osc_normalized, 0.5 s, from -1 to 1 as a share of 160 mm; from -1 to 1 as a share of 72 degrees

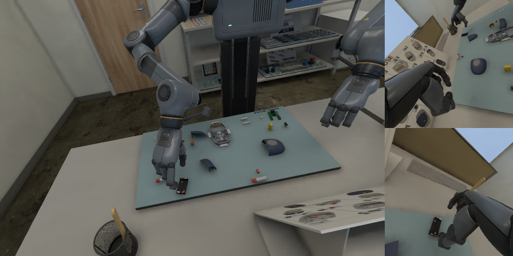R 673 -293 833, 2 -1 -100, 95 -30 2, 40, tips 17 6 120, 27 81 114, 6 44 75, -13 41 67. L 560 159 876, 0 0 -100, -70 71 0, 4, tips 18 -32 108, 25 -61 109, 6 -43 74, -13 -40 67. Base. Camera 992 -180 1259, -77 -11 -63, -3 99 -14

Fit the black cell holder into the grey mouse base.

[0.003, 0.003, -0.160, 0.000, 0.000, 0.000, 0.42, 0.003, 0.036, -0.018, -0.001, -0.025, -0.015, 0.000, 0.002, -0.007, -0.001, -0.004, -0.002, 0.000, 0.000, 0.000, 0.000, 0.000, 0.000, 0.91, 0.000, 0.000, 0.000, 0.000, 0.000, 0.000, 0.000, 0.000, 0.000, 0.000, 0.000, 0.000, 0.000, 0.000, 0.000]
